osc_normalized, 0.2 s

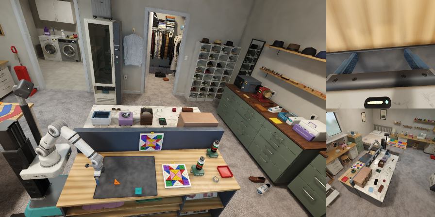R 540 -239 20, 0 0 -100, 4 100 0, 110. Base. Camera 801 -1061 1255, 20 83 -53, 98 -16 13

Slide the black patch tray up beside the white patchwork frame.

[-0.090, 0.020, -0.002, 0.000, 0.000, 0.000, -1.00, 0.000, 0.000, 0.000]
